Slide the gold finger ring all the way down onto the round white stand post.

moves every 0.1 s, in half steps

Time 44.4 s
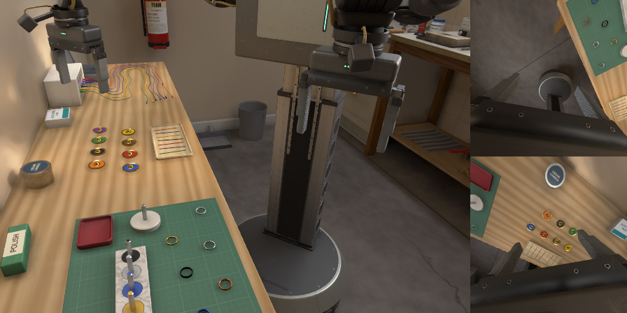C530 R420565433500600500412500547110e417470491 L544560367500600500412500547110e602483378

L500500500500500500460
L487506500498502501460
L469518499497504503460e473494504
L442532498495510504460e452506500
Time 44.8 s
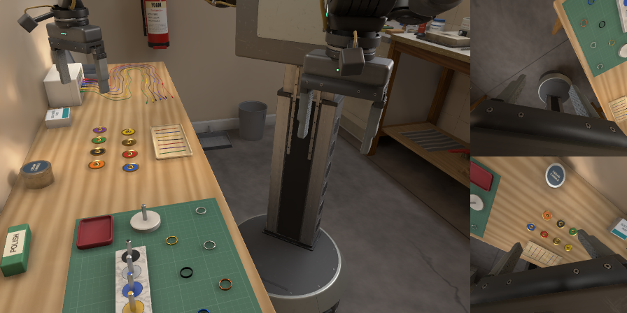C530 R420565433500600500412500547110e417470491 L540562367499600499413500548079e600483379

L421542497494512505460
L405552497494516505467
L398556495492516506500
L397556496491516508500
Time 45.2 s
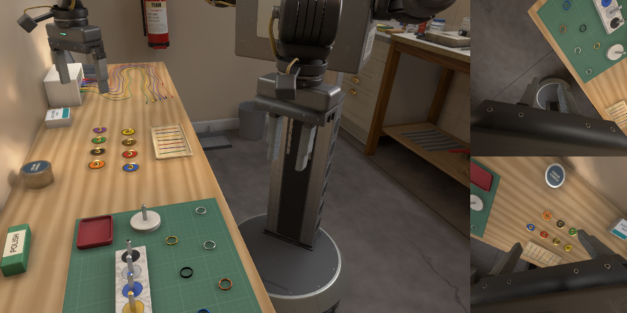C530 R420565433500600500412500547110e417470491 L522572366496600495418499557038e586489379

L397556496491516508500
L395556497491516508500
L394556496491516508500
L394556496492518509500e413542529
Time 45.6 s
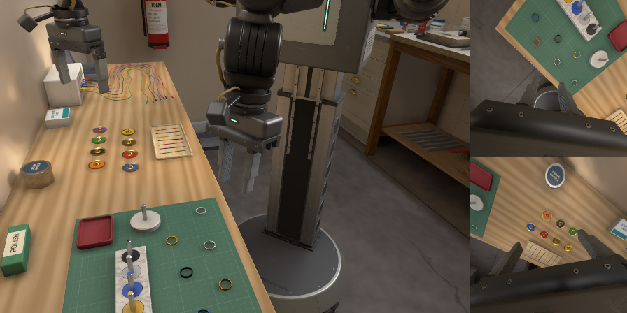C530 R420565433500600500412500547110e417470491 L502583365490599490425499566038e568497382

L395558494491518508500e414542536
L397560496489516509500e415548540
L399564496489516509500
L415568496491516508500
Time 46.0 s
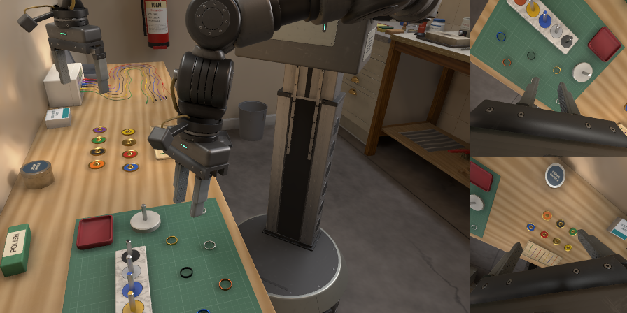C530 R420565433500600500412500547110e417470491 L482595365484598486433500574038e551507390

L439570498492514506500
L465562498494510505500
L480548498497508505500
L493530498
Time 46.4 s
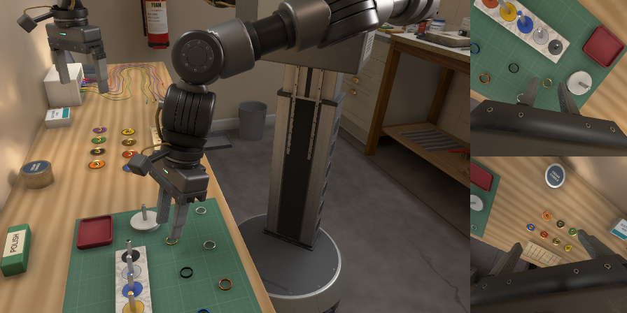C530 R420565433500600500412500547110e417470491 L475606365480597485438500578038e543517396

L497514500497502503500
hold
hold
L500498500
hold
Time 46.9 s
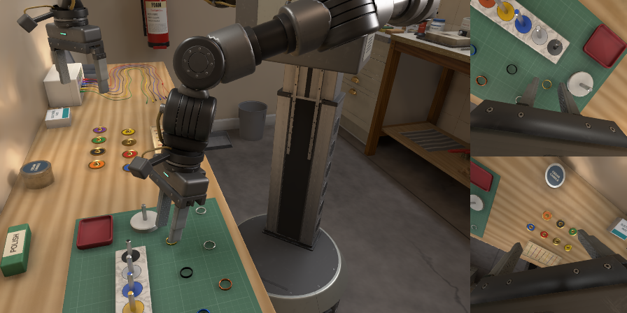C530 R420565433500600500412500547110e417470491 L475607364480597484438500579038e544518395

hold
L500504500
L500514500
L500522500
L502524499
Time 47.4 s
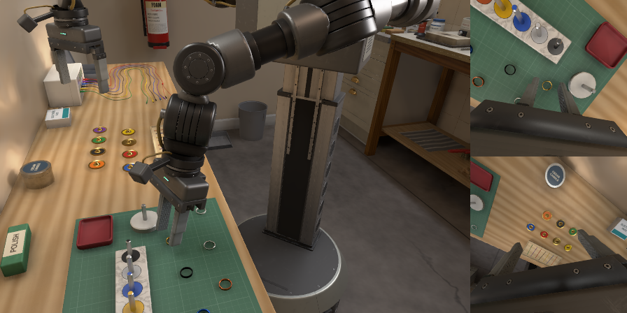C530 R420565433500600500412500547110e417470491 L475610364480597484438500579038e543520396

L502520499
L502514499
L500508500
hold
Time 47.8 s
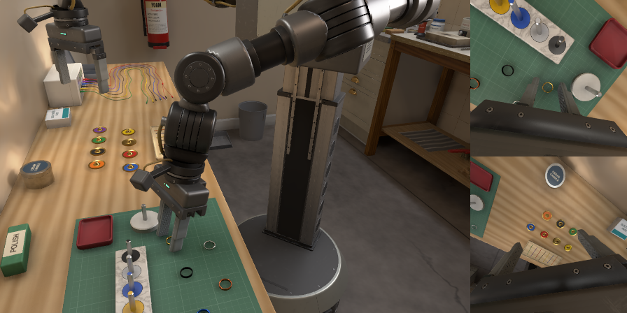C530 R420565433500600500412500547110e417470491 L475612364480597484438500579038e543522396

L500504500
L502502499500500500494
hold
hold
L500502500500500500494
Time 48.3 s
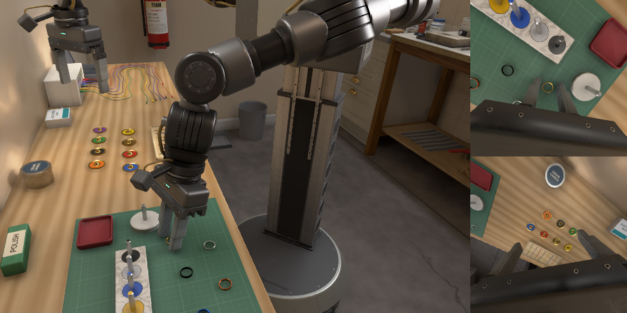C530 R420565433500600500412500547110e417470491 L475612364480597484438500579033e543522396

hold
L500502500500500500494
hold
L500502500500500500494
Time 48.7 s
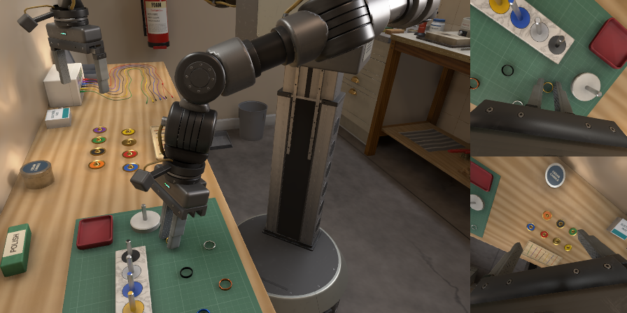C530 R420565433500600500412500547110e417470491 L475612364480597484438500579021e543522396

hold
L500502500500500500494
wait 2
L500488500
L498470501
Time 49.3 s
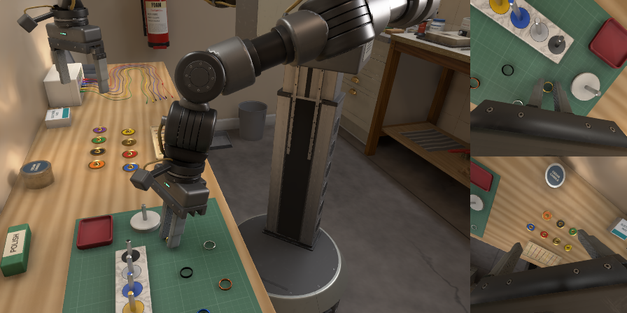C530 R420565433500600500412500547110e417470491 L475611364480597484438500579020e543522396

L497442503e503452495
L492428509
L472428525
L451444542502500499500
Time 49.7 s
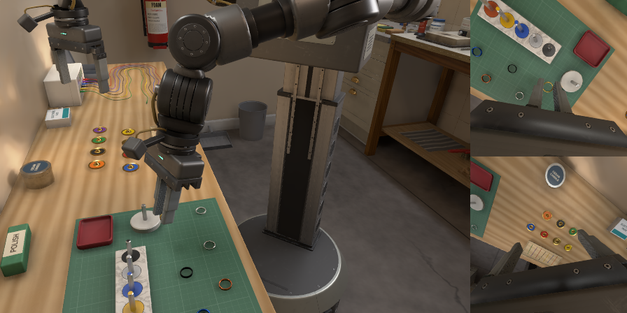C530 R420565433500600500412500547110e417470491 L472599367479597484438500579020e543513396

L439470549
L444492545
L459508533
L475512520
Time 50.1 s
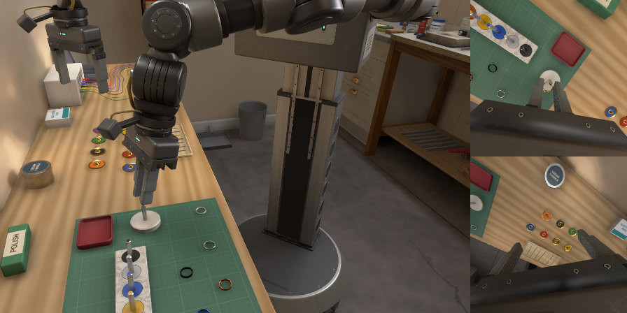C530 R419565433500600500412500547110e417470491 L462597375480597484438500579020e533514407

L489510509
hold
hold
hold
L498508501
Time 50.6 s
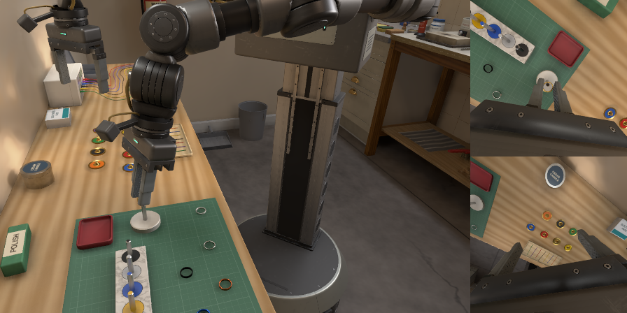C530 R420565433500600500412500547110e417470491 L461598376480597484438500579020e531515409

L497516500
L497526500
L500530500
L500532500
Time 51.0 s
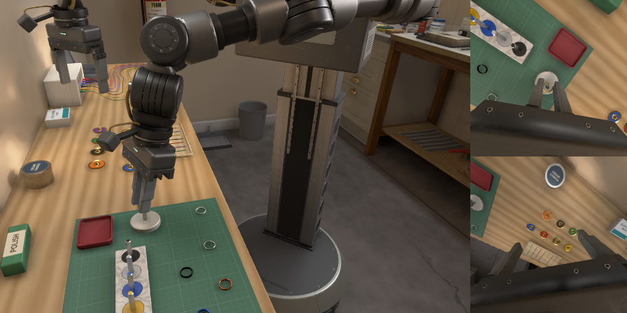C530 R420565433500600500412500547110e417470491 L461603376480597484438500579020e530519410

L500532500
L500528500
L500524500
L502518499
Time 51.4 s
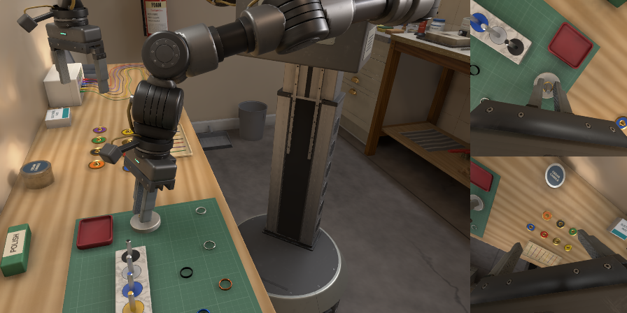C530 R420565433500600500412500547110e417470491 L460608376480597484438500579020e529523412

L500514500
hold
hold
hold
L501502502500500500518
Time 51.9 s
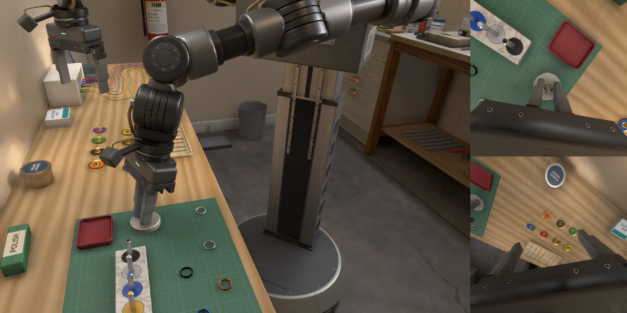C530 R420565433500600500412500547110e417470491 L460609376480597484438500579020e528525413

hold
hold
hold
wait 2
L500494500
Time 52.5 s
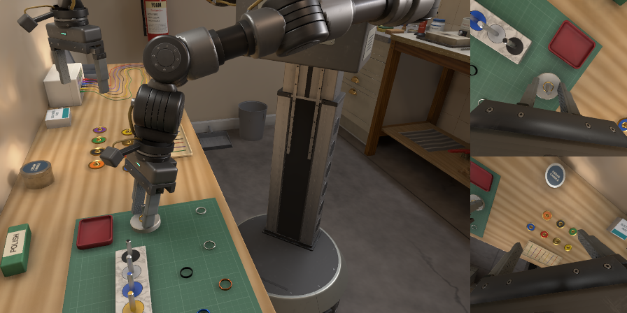C530 R420565433500600500412500547110e417470491 L461609376480597484438500579038e529525412

L500478500
L500454500500500500540
L500432500500500500540e511440481
L501416502500500500540e512434483
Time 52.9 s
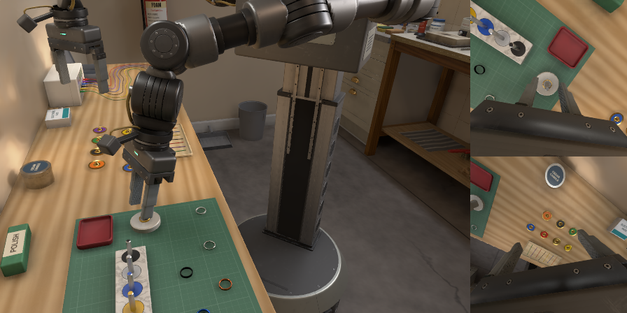C530 R420565433500600500412500547110e417470491 L460602376480597484438500579048e530518410

L503410500500500500540e511436488
L502420499500500500540e507444497
L502438499500500500533e504456502
L501462502
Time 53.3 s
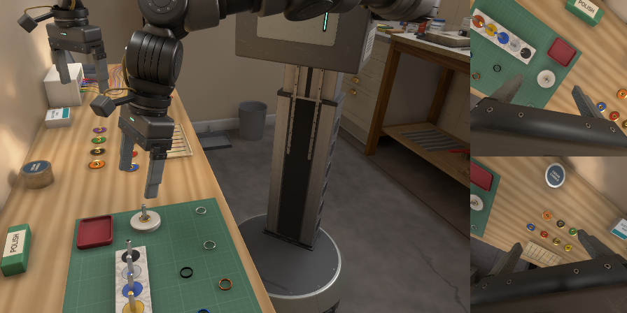C530 R420565433500600500412500547110e417470491 L461587376480597483438501579105e532507408

L498480501
hold
hold
hold
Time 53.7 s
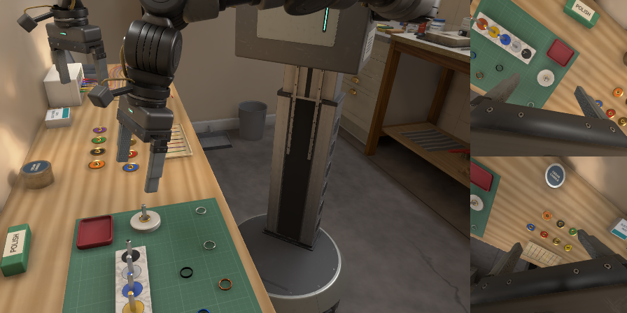C530 R420565433500600500412500547110e417470491 L460585376480597484438500579110e532506409

hold
hold
hold
hold
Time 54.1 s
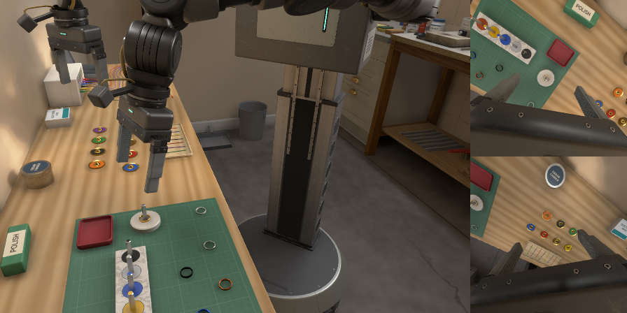C530 R420565433500600500412500547110e417470491 L460585376480597484438500579110e532506409

hold
hold
hold
hold
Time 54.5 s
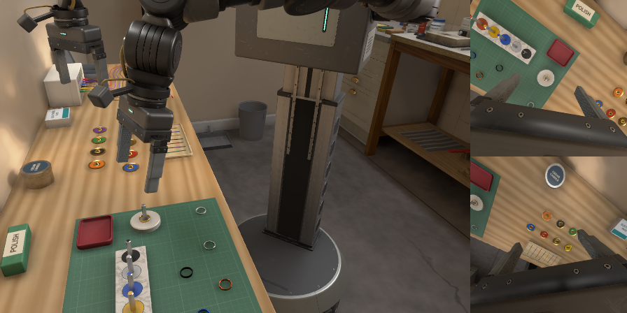C530 R420565433500600500412500547110e417470491 L460585376480597484438500579110e532506409

done
